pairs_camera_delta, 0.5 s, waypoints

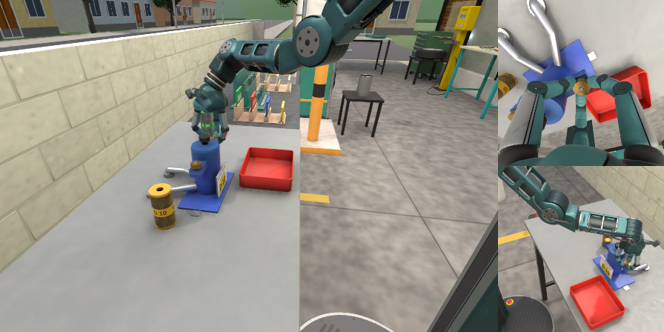R -107 -83 809, 0 87 49, 93 -18 32, 20, tips 0 -18 152, 17 10 152, -15 8 152. Base. Camera 461, 1 -87 -49

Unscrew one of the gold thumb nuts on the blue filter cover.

position x=+0 y=-1 z=+1 rotation rx=-0.2 ry=-21.0 rz=-11.6 grip=+1 thumb thumb_x=+0 thumb_y=-1 thumb_z=+0 index index_x=+1 index_y=+0 index_z=+0 middle middle_x=-1 middle_y=+0 middle_z=+0 | base forward=+0 left=+0 turn_left=+0.0
